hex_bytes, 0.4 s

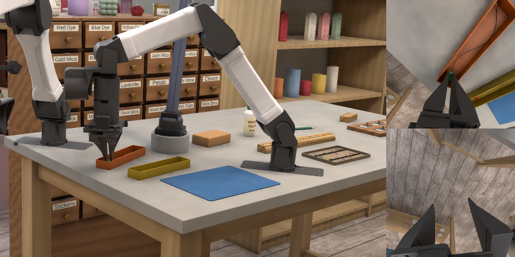R -414 317 1313, 1 100 4, 97 0 -25, 75. L -176 407 1459, 1 100 0, 100 -1 -5, 9. Camera 432, 1 22 98, 100 -5 0

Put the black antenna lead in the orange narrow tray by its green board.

80080080080080080000080680688F8117FB7F8EE5
